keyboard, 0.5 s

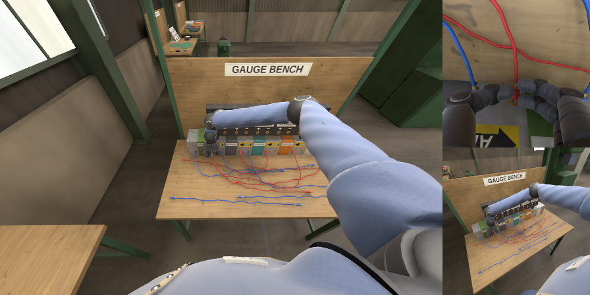R -66 831 704, -1 96 28, -100 0 -2, 4, tips 0 -15 160, 15 10 160, -15 14 161. Base. Camera 883, 0 73 68, 100 0 0

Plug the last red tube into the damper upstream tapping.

> a1 f1 s37 k1 q1 x4 thumb 0 -2 2 index 0 2 1 middle 0 2 1 B 1 0 0.0
